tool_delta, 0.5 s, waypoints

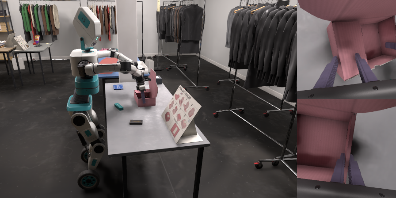R -37 799 1850, 15 99 -2, 22 -5 -97, 10. L -82 766 2068, 22 89 -39, 14 -42 -89, 49. Base. Camera 1628, 0 38 92, 100 -1 0

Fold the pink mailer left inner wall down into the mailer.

R499500506497500500490 L496495515513499499499 B500500500
